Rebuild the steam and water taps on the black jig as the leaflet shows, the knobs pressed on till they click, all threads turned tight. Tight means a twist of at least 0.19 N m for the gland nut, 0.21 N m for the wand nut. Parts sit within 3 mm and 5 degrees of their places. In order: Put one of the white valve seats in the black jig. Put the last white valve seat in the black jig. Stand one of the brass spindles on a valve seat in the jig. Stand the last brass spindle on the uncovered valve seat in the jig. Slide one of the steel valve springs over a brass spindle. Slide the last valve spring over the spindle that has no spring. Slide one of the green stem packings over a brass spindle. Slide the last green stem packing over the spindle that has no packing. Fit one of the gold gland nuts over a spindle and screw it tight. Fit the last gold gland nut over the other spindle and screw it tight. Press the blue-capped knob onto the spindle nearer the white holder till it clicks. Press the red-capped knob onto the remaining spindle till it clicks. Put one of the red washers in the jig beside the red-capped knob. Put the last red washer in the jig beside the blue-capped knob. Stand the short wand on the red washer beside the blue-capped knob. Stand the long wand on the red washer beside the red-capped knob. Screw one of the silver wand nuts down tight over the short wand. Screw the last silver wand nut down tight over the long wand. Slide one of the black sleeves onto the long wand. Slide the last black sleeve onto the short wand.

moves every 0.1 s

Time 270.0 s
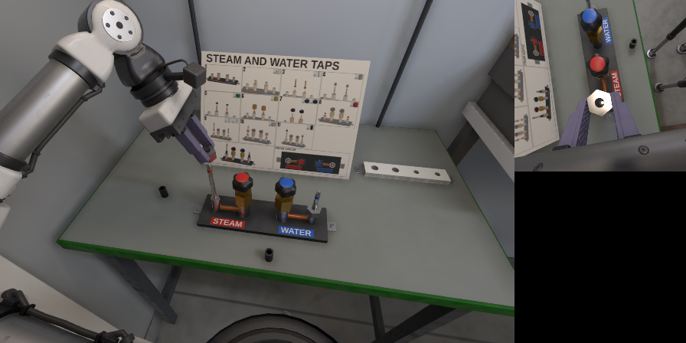C545 R476585340543590494488499401028e415568268 E508546

Re499502498
hold
hold
R500508501500500499500
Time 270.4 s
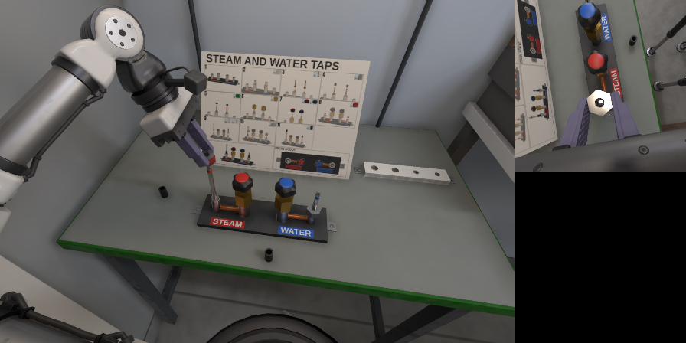C545 R476587339543590494488499401028e414569267 E508546

R500515500
R500516500
R500514500
R500515500
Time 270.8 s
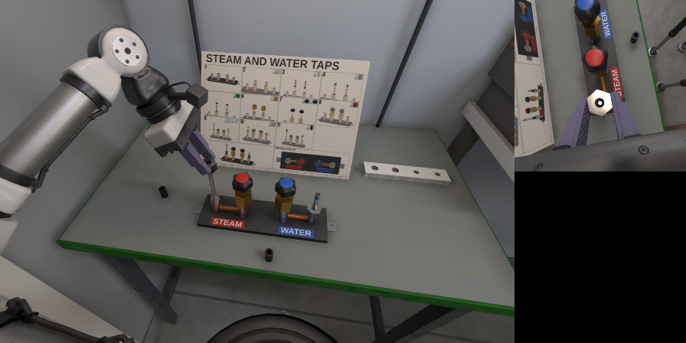C545 R476593340544590494488499401028e414573267 E508546

R500518500
R500525500
R500532500
R500535500
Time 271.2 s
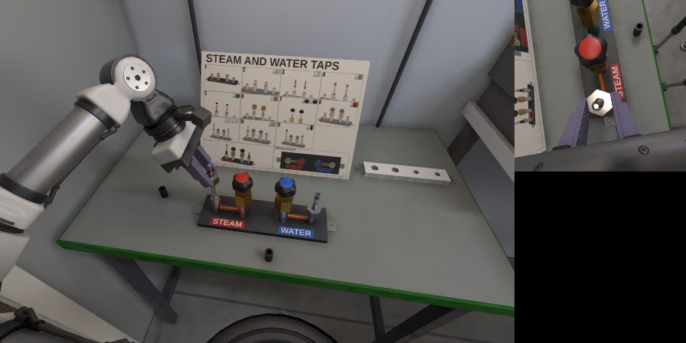C545 R476604340543590494488499401028e413579265 E508546

R500533500
R500526500e499512495
R499519500e499508495
R499513499e500505498
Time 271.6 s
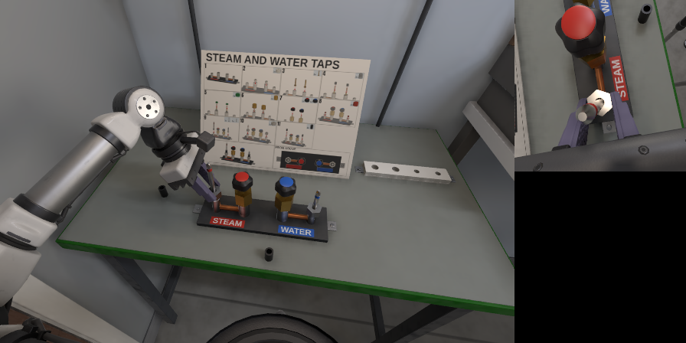C545 R476615340544590494488499401028e413585263 E508546

R500509500
hold
R500501500
hold
hold
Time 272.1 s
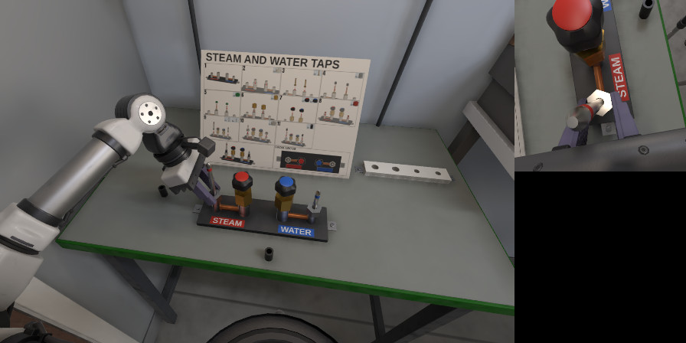C545 R476617339544590494488500401028e413586263 E508546

R500500500500509500500
R500500500500518500500
R500500500500525500500
R500500500500529500500e505489522
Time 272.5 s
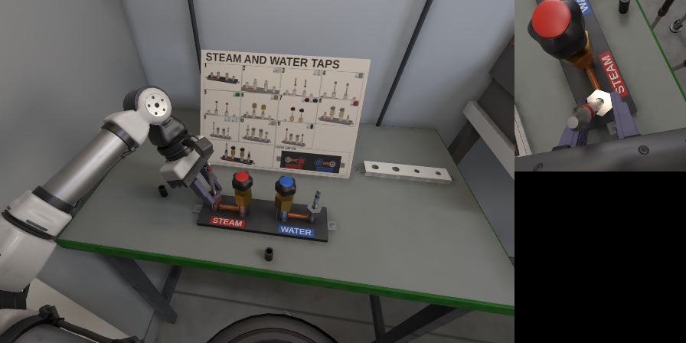C545 R476617339540590482461500408028e414586269 E508546

R500500500500533500500
R500500500500536500500
R500500500500535500500
R500500500500532500500
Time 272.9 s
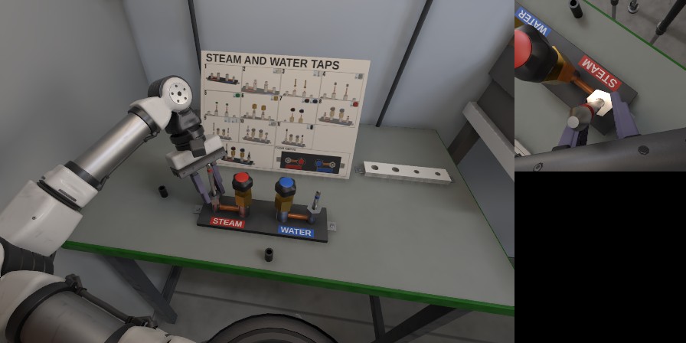C545 R476617339527590465421500439028e417583280 E508546

R500500500500527500500
R500500500500521500500
R500500500500512500500
hold
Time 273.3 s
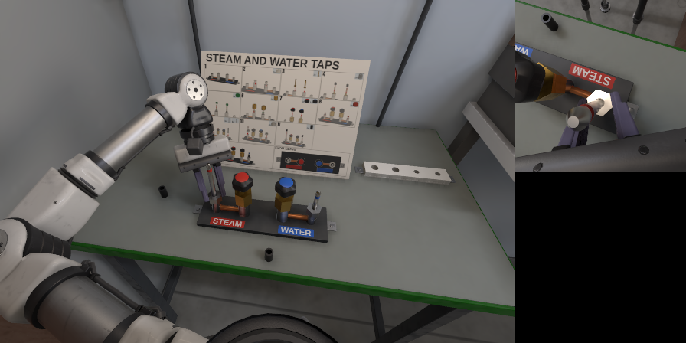C545 R475617339517590459408500461028e420583287 E508546

hold
R500500500500500500510
hold
hold
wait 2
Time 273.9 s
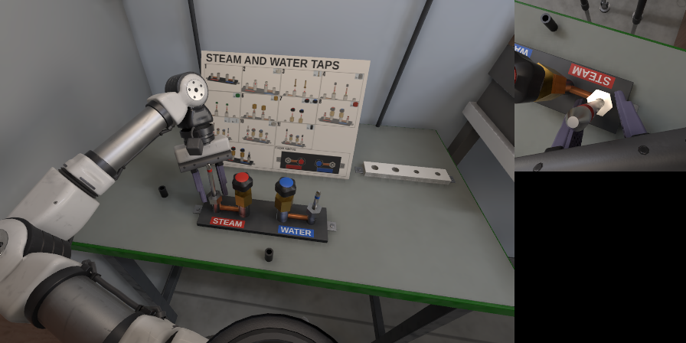C545 R475617339517590459408500462038e420583287 E508546

hold
R500500500500498500500
R500500500500488500500
R500500500501477500500
R500500500500469500500
